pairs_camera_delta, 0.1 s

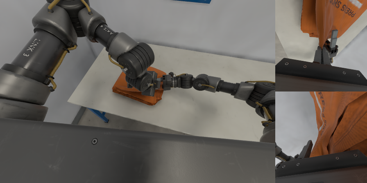R 90 -48 632, -97 6 25, 24 50 83, 60. L 99 -26 531, 46 10 88, 16 -99 3, 3. Base. Head 5 60. Camera 646, 0 -50 -87

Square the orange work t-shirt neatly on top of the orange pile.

R: position x=+1 y=+1 z=+2 grip=-9 | L: position x=+0 y=+0 z=+0 grip=+2 | base forward=+0 left=+0 turn_left=+0.0 | head pan=-0.1 tilt=+0.0
